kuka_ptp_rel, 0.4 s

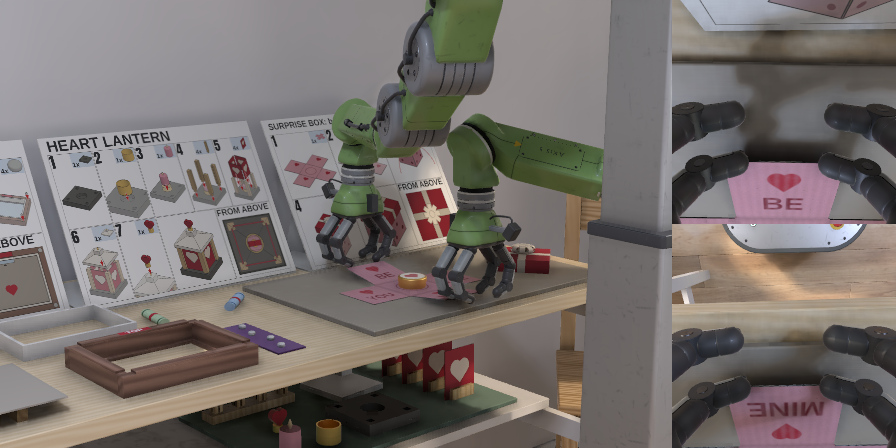R joints -38 -28 30 101 133 130 80, 287 -36 19, -2 0 -100, 0 100 0, 46, tips 18 -31 131, 18 31 130, -18 31 131, -18 -31 131. L joints -25 34 12 42 147 104 -97, 581 -33 22, 3 0 -100, 0 -100 0, 46, tips 19 31 131, 18 -31 131, -18 -31 131, -18 31 131. Torso joints 749. Base. Camera -917 1236 504, 76 -62 -20, -63 -78 0

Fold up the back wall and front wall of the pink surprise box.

R: PTP_REL {A1 1.81, A2 -0.17, A3 5.87, A4 -1.15, A5 -5.83, A6 8.40, A7 -7.62}
R: GRIP(46.2)
L: PTP_REL {A1 -0.60, A2 -6.65, A3 7.50, A4 6.29, A5 -5.14, A6 10.22, A7 -4.60}
L: GRIP(46.3)
